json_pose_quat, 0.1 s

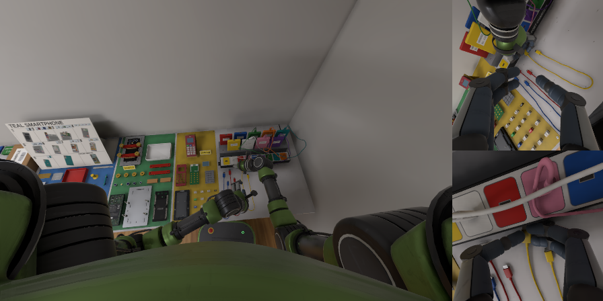R 481 -82 9, 26 2 -97, -7 -100 -4, 4, tips 0 -12 128, 12 7 129, -12 12 130. L 317 -59 159, 70 -11 -71, -64 -55 -54, 26, tips 0 22 146, 12 -21 147, -12 -21 147. Base. Head 3 62. Camera 97 3 953, 47 2 -88, 5 -100 0
{"right": {"position": [0.481, -0.082, 0.009], "rotation": [0.014, -0.991, 0.035, -0.131], "gripper": 0.004, "thumb": [0.000, -0.012, 0.128], "index": [0.012, 0.007, 0.129], "middle": [-0.012, 0.012, 0.130]}, "left": {"position": [0.317, -0.059, 0.159], "rotation": [0.135, -0.804, 0.456, -0.357], "gripper": 0.026, "thumb": [0.000, 0.022, 0.146], "index": [0.012, -0.021, 0.147], "middle": [-0.012, -0.021, 0.147]}, "base": [0.000, 0.000, 0.000], "head": [0.049, 1.080]}

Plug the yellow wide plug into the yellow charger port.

{"right": {"position": [0.474, -0.083, 0.030], "rotation": [0.013, -0.991, 0.035, -0.126]}, "left": {"position": [0.317, -0.062, 0.160], "rotation": [0.132, -0.805, 0.462, -0.348]}, "head": [0.048, 1.079]}
